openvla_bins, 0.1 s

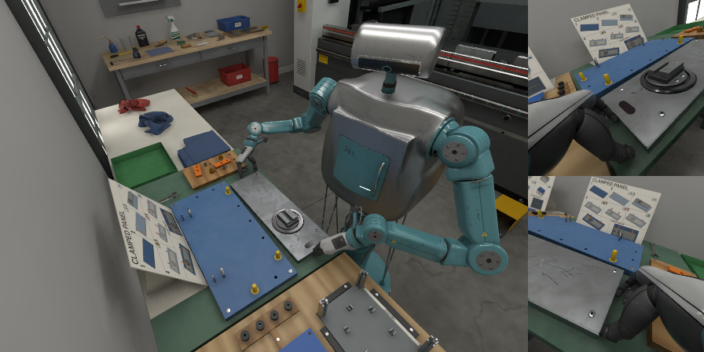R -70 -6 1297, 30 91 29, -85 39 -35, 37, tips 9 12 124, 13 83 125, 6 44 74. L 215 262 957, -7 45 89, 94 -27 21, 34, tips 15 -12 125, 13 -77 125, 6 -43 74. Base. Camera 828, -7 -76 -65

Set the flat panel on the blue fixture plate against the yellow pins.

127 124 124 128 129 129 94 129 128 128 129 128 128 128 128 128 127 124 124 128 128 128 109 128 128 127 128 127 128 128 128 128 128 128 128
